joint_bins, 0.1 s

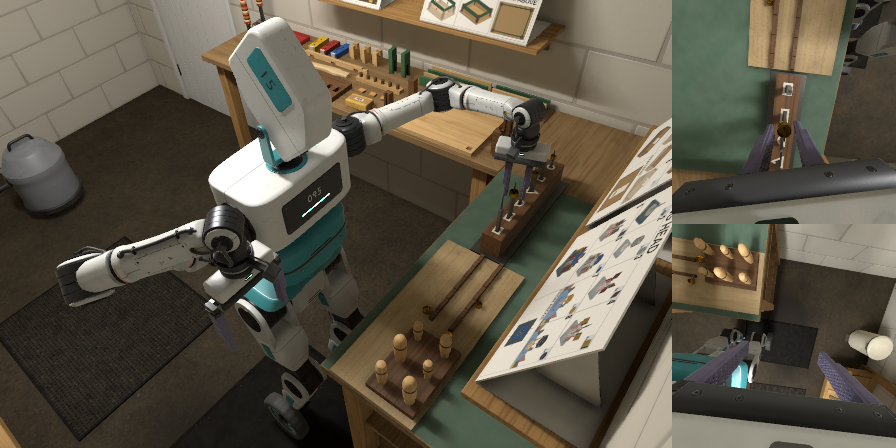R joints -4 118 43 115 133 -107 43, 290 -325 346, 0 0 -100, 1 -100 0, 128. L joints 98 72 -84 87 -88 104 -59, 451 467 178, 0 0 -100, -97 -26 0, 36. Torso joints 383. Base. Camera 855 -605 1182, -52 48 -71, 75 65 -10

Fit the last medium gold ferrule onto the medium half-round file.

128 128 128 128 128 128 128 255 133 125 131 125 129 136 129 72 128 128 128 128
